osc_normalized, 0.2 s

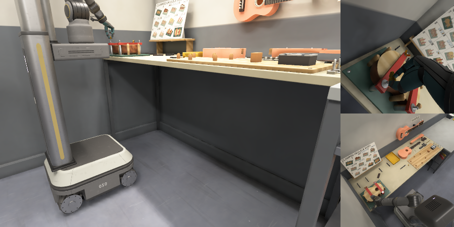R 368 330 940, 1 -1 -100, 100 9 1, 3, tips 13 28 104, 13 50 106, 5 38 53. Base. Camera -286 -1228 877, 58 74 -32, 78 -62 -1

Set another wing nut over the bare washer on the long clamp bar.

[-0.004, -0.003, -0.054, 0.001, 0.013, 0.007, 1.00, 0.000, 0.000, 0.000, 0.000, 0.000, 0.000, 0.000, 0.000, 0.000, 0.000, 0.000, 0.000]
